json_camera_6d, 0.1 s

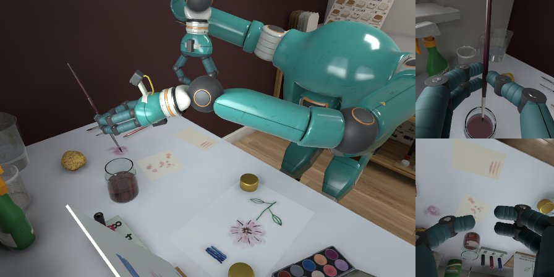R -39 -152 835, -7 90 44, 92 23 -32, 22, tips 0 -20 130, 12 19 130, -12 19 131. L -226 -42 632, -94 20 26, 11 -57 81, 1, tips 0 10 145, 12 -9 146, -12 -9 146. Base. Camera 536, 1 -84 -54
{"right": {"position": [-0.039, -0.152, 0.835], "rotation": [0.387, -0.379, 0.841, 0.920, 0.226, -0.321], "gripper": 0.022, "thumb": [0.000, -0.020, 0.130], "index": [0.012, 0.019, 0.130], "middle": [-0.012, 0.019, 0.131]}, "left": {"position": [-0.226, -0.042, 0.632], "rotation": [-0.310, -0.797, -0.518, 0.105, -0.570, 0.815], "gripper": 0.001, "thumb": [0.000, 0.010, 0.145], "index": [0.012, -0.009, 0.146], "middle": [-0.012, -0.009, 0.146]}, "base": [0.000, 0.000, 0.000]}

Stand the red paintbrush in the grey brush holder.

{"right": {"position": [-0.039, -0.152, 0.835], "rotation": [0.387, -0.379, 0.841, 0.920, 0.226, -0.321], "gripper": 0.022, "thumb": [0.000, -0.020, 0.130], "index": [0.012, 0.019, 0.130], "middle": [-0.012, 0.019, 0.131]}, "left": {"position": [-0.213, -0.038, 0.618], "rotation": [-0.283, -0.667, -0.689, 0.086, -0.733, 0.675], "gripper": 0.000, "thumb": [0.000, -0.004, 0.139], "index": [0.012, 0.003, 0.141], "middle": [-0.012, 0.003, 0.141]}, "base": [0.000, 0.000, 0.000]}
